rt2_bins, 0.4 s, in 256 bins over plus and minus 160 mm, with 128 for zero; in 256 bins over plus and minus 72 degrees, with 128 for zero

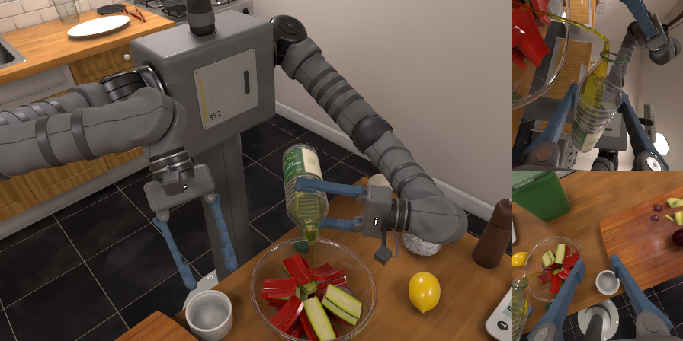R 482 -322 220, 56 -10 -82, -22 -97 -3, 52. L 448 -81 185, -82 -58 -1, -2 1 100, 76. Camera 845 -486 728, -62 46 -63, 63 77 -6

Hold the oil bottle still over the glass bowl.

0 128 128 128 128 128 128 148 125 147 130 118 109 134 106
